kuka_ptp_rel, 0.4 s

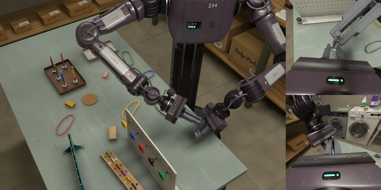R joints 74 62 -113 112 13 10 66, 500 -49 190, 44 86 -25, 89 -46 0, 6. L joints 46 30 -57 94 -60 -19 54, 504 -37 111, 19 -61 -77, -96 -30 0, 19. Torso joints 770. Base. Camera 1289 -278 1191, -68 1 -73, 3 100 -1

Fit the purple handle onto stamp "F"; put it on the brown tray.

R: PTP_REL {A1 0.23, A2 0.23, A3 0.15, A4 0.29, A5 -0.25, A6 -0.05, A7 -0.05}
R: GRIP(23.4)
L: GRIP(0.4)
